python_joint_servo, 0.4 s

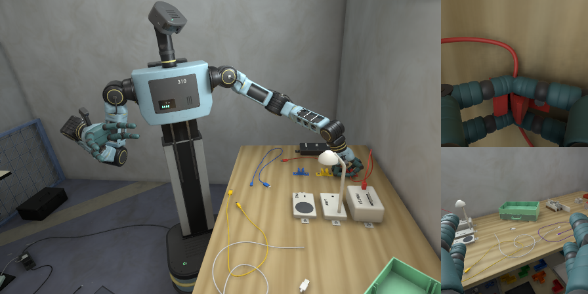R joints -2 14 25 138 -101 69 -117, 461 -207 341, 73 68 -6, 67 -73 -11, 112, tips 19 -66 131, 19 66 131, -19 66 131, -19 -66 131. L joints 7 55 -3 71 37 -70 54, 443 630 -3, 17 34 -92, -40 -83 -38, 0, tips 19 5 107, 19 -6 110, -19 -6 109, -19 5 108. Torso joints 736. Base. Camera 1203 -48 617, -89 17 -43, 24 96 -11
right.servo_j([-0.043, 0.251, 0.438, 2.402, -1.769, 1.201, -2.036])
right.gripper.move(0.112)
right.move_thumb(0.019, -0.066, 0.131)
right.move_index(0.019, 0.066, 0.131)
right.move_middle(-0.019, 0.066, 0.131)
right.move_ring(-0.019, -0.066, 0.131)
left.servo_j([0.124, 0.954, -0.046, 1.240, 0.642, -1.222, 0.949])
left.gripper.move(0.000)
left.move_thumb(0.019, 0.005, 0.107)
left.move_index(0.019, -0.006, 0.110)
left.move_middle(-0.019, -0.006, 0.109)
left.move_ring(-0.019, 0.005, 0.108)
torso.move(0.736)
base.move(0.000, 0.000, 0.000)

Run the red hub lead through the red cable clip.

right.servo_j([-0.044, 0.251, 0.439, 2.403, -1.768, 1.201, -2.036])
left.servo_j([0.100, 0.958, -0.035, 1.266, 0.645, -1.227, 0.962])
left.move_thumb(0.019, -0.003, 0.100)
left.move_index(0.019, 0.010, 0.095)
left.move_middle(-0.019, 0.009, 0.095)
left.move_ring(-0.019, -0.008, 0.096)
